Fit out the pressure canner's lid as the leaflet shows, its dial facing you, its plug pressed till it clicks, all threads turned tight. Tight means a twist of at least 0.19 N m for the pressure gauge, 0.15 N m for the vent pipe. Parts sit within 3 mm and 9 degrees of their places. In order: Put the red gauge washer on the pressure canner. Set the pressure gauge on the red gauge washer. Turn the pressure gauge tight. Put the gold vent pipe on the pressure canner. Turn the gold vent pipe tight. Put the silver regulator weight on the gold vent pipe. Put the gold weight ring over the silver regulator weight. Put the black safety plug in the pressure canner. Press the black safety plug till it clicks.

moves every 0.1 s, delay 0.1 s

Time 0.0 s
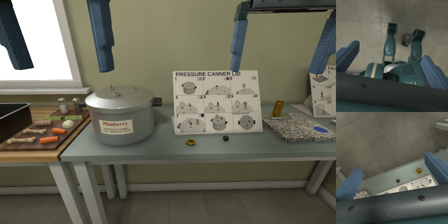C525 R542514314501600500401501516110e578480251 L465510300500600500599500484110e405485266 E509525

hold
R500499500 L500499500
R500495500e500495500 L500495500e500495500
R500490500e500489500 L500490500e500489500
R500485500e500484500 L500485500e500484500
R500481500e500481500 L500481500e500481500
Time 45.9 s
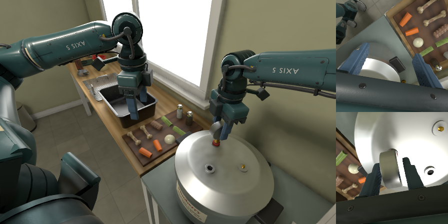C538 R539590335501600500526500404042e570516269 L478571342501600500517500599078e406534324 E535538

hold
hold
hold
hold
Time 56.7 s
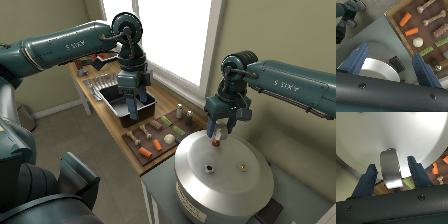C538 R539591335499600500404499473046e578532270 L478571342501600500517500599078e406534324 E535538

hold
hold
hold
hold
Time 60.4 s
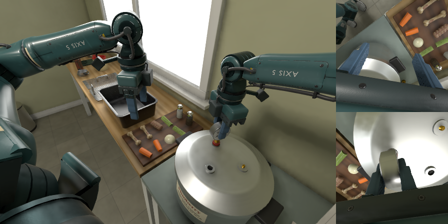C538 R539591335500600500526500403024e571518269 L478571342501600500517500599078e406534325 E535538

R499501500500499500540
R499500500500500500533
hold
R500500500
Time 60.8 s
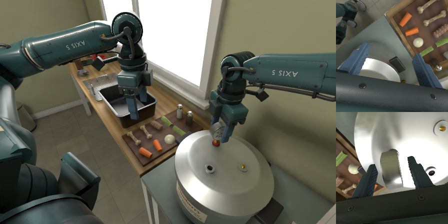C538 R539591335500600500526500403064e571518269 L478571342501600500517500599078e406534324 E535538

hold
R500500500500494500500
R500500500500476500500
R500500500500458500500
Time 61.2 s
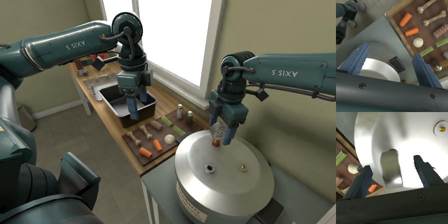C538 R539591335500600500529500404074e571518269 L478571342501600500517500599078e406534324 E535538

R500500500500449500500
R501500500500448500500
R501500500500448500500
R500500500500448500500
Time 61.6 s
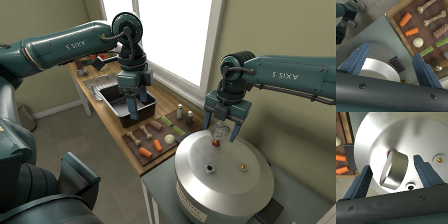C538 R539591335501600500589499455074e573522270 L478571342501600500517500599078e406534324 E535538

R500500500501448500500
R500500500501448500500
R500501500500448500500
R500500500500448500500e501503501
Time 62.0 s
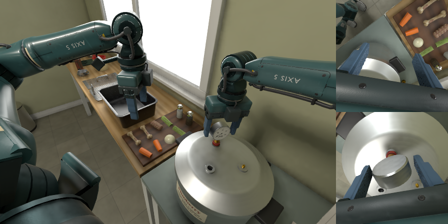C538 R539591335501600500598499522074e575524270 L478571342501600500517500599078e406534324 E535538

R500500500500448500500
R500500500500449500500
R500500500500449500500
R500500500500448500500
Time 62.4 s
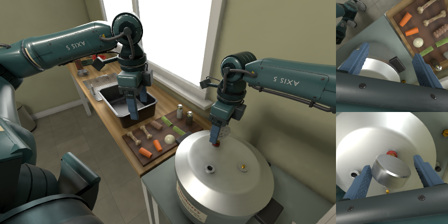C538 R539591335500600500554500584074e576526270 L478571342501600500517500599078e406534324 E535538

R500501500500448500500
R500500500500449500500
R500500500501449500500
R500500500500448500500
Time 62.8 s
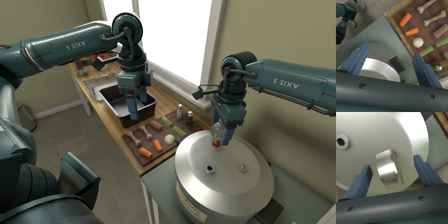C538 R539591335500600500479500598074e576529270 L478571342501600500517500599078e406534324 E535538

R500500500500448500500
R500500500500448500500
R500500500500448500500
R500500500500449500500e500501500
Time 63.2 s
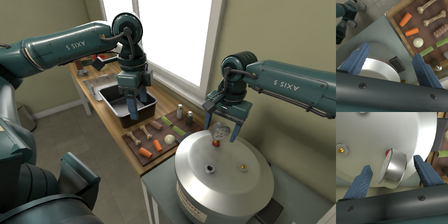C538 R539591335500600500415500553074e577531270 L478571342501600500517500599078e406534324 E535538

R500500500500449500500
R500500500500453500500
R500500500500472500500
R500500500
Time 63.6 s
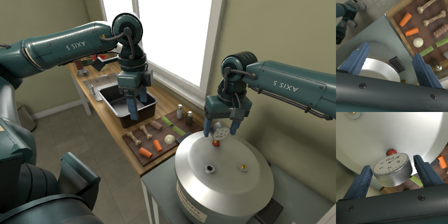C538 R539592335500600500402500481074e577532270 L478571342501600500517500599078e406534324 E535538

hold
R500500500500500500480
hold
hold
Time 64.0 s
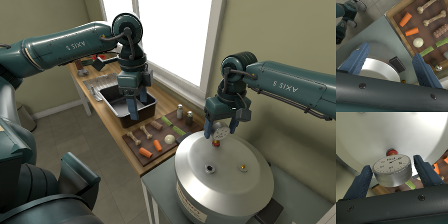C538 R539592335500600500404500473073e577532270 L478571342501600500517500599078e406534324 E535538

hold
hold
hold
R501500500500505500493
R501500500500524500504
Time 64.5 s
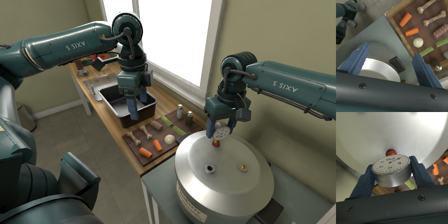C538 R538592335500600500404500473059e577533270 L478571342501600500517500599078e406534324 E535538

R501500500500543500500
R501500500500551500500
R501500500500552500500
R501500500500552500500
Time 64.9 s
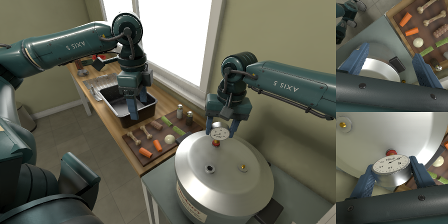C538 R538592335500600500407500536059e578531270 L478571342501600500517500599078e406534324 E535538

R501500500500551500500
R500500500499552500500e497494500
R500500501499552500500
R500500501499551500500
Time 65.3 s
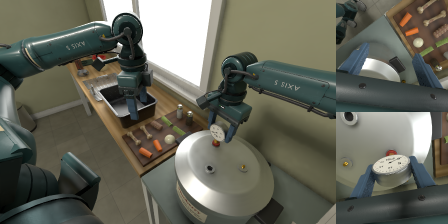C538 R539591335500600500460500591059e577529270 L478571342501600500517500599078e406534325 E535538

R500500501499552500500
R500500501499552500500
R500500501499552500500
R500500501499552500500e495492500
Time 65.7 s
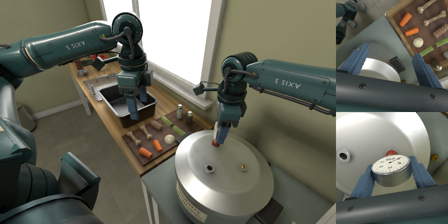C538 R539591335500600501526499597059e577528270 L478571342501600500517500599078e406534325 E535538

R500500501499552500500
R500500501499552500500
R500500501499552501500
R500500501499552501500
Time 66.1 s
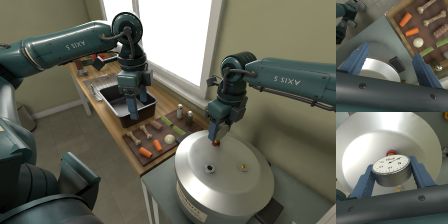C538 R539591335501600500587499550059e575524270 L478571342501600500517500599078e406534325 E535538

R500500502500552501500
R500500502500552501500
R500500502500552501500
R501500501500552501500
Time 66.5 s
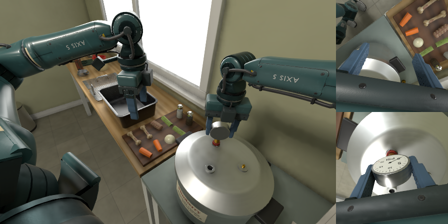C538 R539591335501600500596499474059e574522270 L478571342501600500517500599078e406534325 E535538

R501500501500553500500
R501500501500553500500
R501500501500547500500e494491499
R501500501500528500500
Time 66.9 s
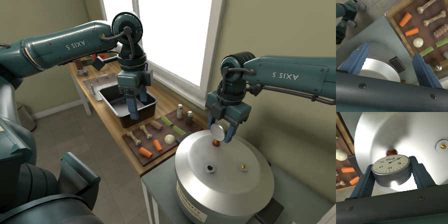C538 R538591335500600500541500409059e571519269 L478571342501600500517500599078e406534325 E535538

hold
hold
R501500501500500500515
hold
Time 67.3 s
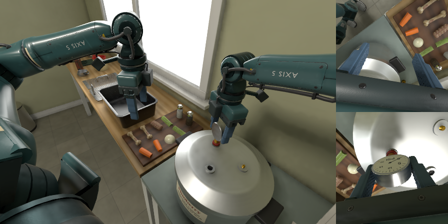C538 R538592335500600500526500403059e571518269 L478571342501600500517500599078e406534324 E535538

hold
hold
R499500500500499500500
R499500500500486500500
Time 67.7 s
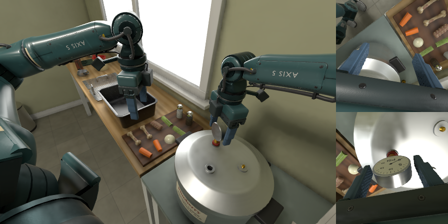C538 R539591335500600500526500403074e571518269 L478571342501600500517500599078e406534324 E535538

R500500500500465500500
R500500500500452500500
R500500500501448500500
R500500500501448500500
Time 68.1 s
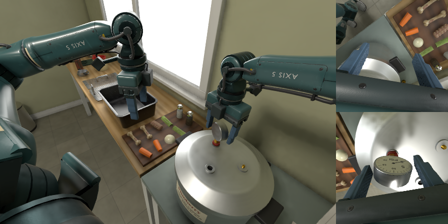C538 R539592335500600499565499424074e572520270 L478571342501600500517500599078e406534324 E535538

R501500499500448500500
R500500500500449500500
R500500500500448500500
R500501500500448500500
